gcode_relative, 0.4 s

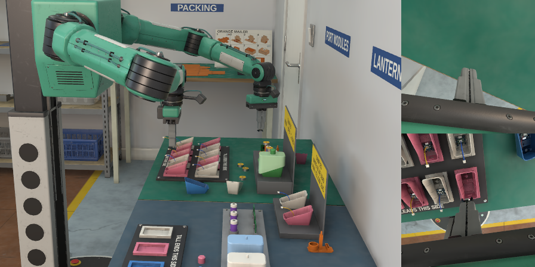R 366 -154 913, 0 1 -100, 3 -100 -1, 1. L 656 261 864, 0 0 -100, -95 -32 0, 0. Base. Camera 559 -1728 1382, -6 96 -27, 100 7 1

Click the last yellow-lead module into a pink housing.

T1 G91 G1 X0.0 Y0.0 Z0.0 A0.0 B0.0 C0.0 S0.0
T2 G91 G1 X-39.2 Y-29.7 Z40.3 A0.5 B-0.2 C14.7 S0.0
